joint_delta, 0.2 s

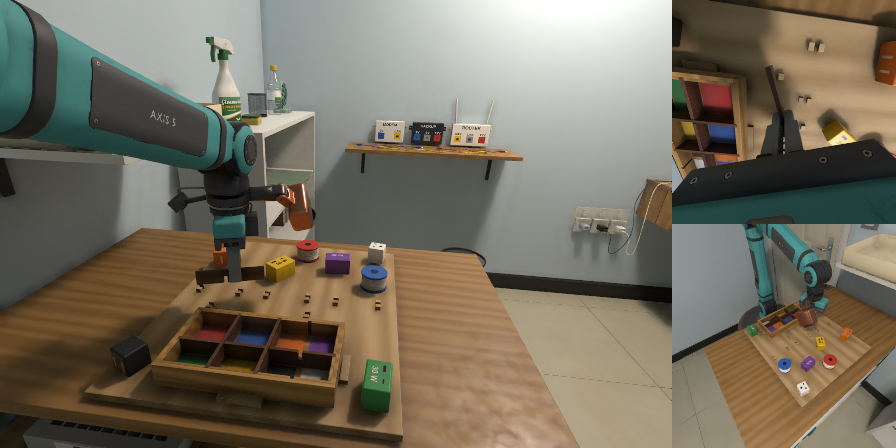R joints 4 -5 114 0 71 67, 588 -37 78, 0 0 -100, 95 32 0, 4. Camera 58 -268 402, 92 9 -37, 11 -99 3

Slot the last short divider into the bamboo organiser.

R554465528498502237496
